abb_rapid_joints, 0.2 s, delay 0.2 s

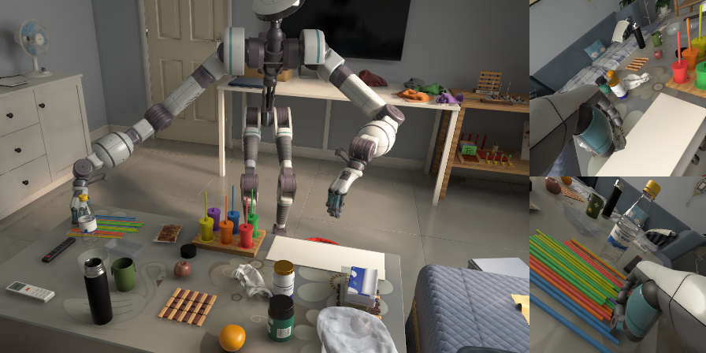R joints 34 47 18 44 85 -46 -65, 532 -856 0, 7 0 -100, 100 -3 7, 0, tips 24 45 134, 27 72 135, 9 54 93. L joints 75 45 -51 92 62 -55 -6, 799 210 219, 0 0 -100, -77 64 0, 21, tips 21 -37 153, 30 -79 155, 6 -79 155. Torso joints 347. Camera 2145 -167 967, -91 7 -41, 6 100 3
T_ROB_R: MoveAbsJ [34.2,46.5,17.9,44.1,85.3,-45.9,-65.0], vmax, fine, tool0;
T_ROB_R: g_MoveTo 0.0;
T_ROB_R: Set_thumb [24.2,45.0,133.7];
T_ROB_R: Set_index [26.9,72.3,135.4];
T_ROB_R: Set_middle [8.6,54.2,92.8];
T_ROB_L: MoveAbsJ [74.9,44.8,-51.1,91.7,62.0,-54.6,-6.2], vmax, fine, tool0;
T_ROB_L: g_MoveTo 21.2;
T_ROB_L: Set_thumb [21.1,-37.3,152.8];
T_ROB_L: Set_index [30.2,-79.1,154.6];
T_ROB_L: Set_middle [5.6,-78.8,154.5];
Set_torso [346.9];

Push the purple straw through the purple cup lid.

T_ROB_R: MoveAbsJ [39.3,47.2,17.1,37.1,88.3,-53.0,-77.7], vmax, fine, tool0;
T_ROB_R: Set_thumb [24.2,44.6,133.8];
T_ROB_R: Set_index [26.2,72.4,135.4];
T_ROB_R: Set_middle [8.5,54.2,92.9];
T_ROB_L: g_MoveTo 21.7;
T_ROB_L: Set_thumb [21.0,-37.0,152.9];
T_ROB_L: Set_index [30.2,-79.3,154.6];
T_ROB_L: Set_middle [5.6,-79.0,154.6];
